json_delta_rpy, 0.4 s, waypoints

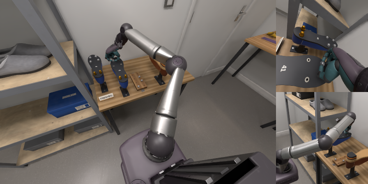R 661 31 167, 0 0 -100, 46 89 0, 6, tips 18 31 106, 18 61 108, 6 44 74, -10 40 66, -21 39 59. Base. Camera 11 123 626, 56 -25 -79, -40 -91 0

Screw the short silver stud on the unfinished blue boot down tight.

{"arm": {"position": {"x": -0.7, "y": -0.7, "z": 0.2}, "rotation": {"roll": 0.0, "pitch": 0.1, "yaw": -14.1}, "grip": 0.00, "thumb": {"thumb_x": 0.7, "thumb_y": 9.5, "thumb_z": -3.7}, "index": {"index_x": 2.1, "index_y": -10.2, "index_z": -4.4}, "middle": {"middle_x": 0.0, "middle_y": 0.0, "middle_z": -5.2}, "ring": {"ring_x": 0.0, "ring_y": 0.0, "ring_z": -4.3}, "little": {"little_x": 1.2, "little_y": -0.1, "little_z": -4.2}}, "base": {"forward": 0.0, "left": -0.1, "turn_left": 0.0}}
